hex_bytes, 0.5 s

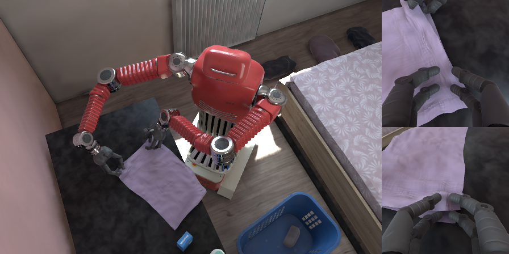R -330 1589 602, 62 71 -35, -49 0 -87, 12, tips 19 -14 147, 18 14 147, -18 14 146, -18 -14 146. L -192 1590 743, -49 84 -22, -42 0 91, 19, tips 18 18 146, 18 -18 147, -18 -18 147, -18 17 147. Camera 2355, 1 88 47, 100 -2 0

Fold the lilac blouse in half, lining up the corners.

800800800800800800E8080080080080080080080080C7FB80080080076786A7A4800800800D8680080080080080080080080080080081A7FA
